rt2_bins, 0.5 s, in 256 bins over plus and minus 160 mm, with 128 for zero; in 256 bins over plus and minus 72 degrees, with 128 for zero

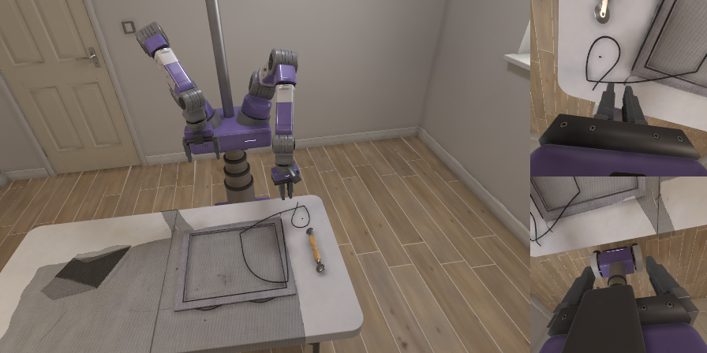R 421 -87 263, 0 0 -100, 0 -100 0, 94. L 513 203 109, 0 0 -100, 14 -99 0, 18. Camera 1481 95 904, -81 3 -58, 9 99 -8

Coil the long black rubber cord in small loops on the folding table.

0 128 128 128 128 128 128 0 148 108 124 128 129 115 206
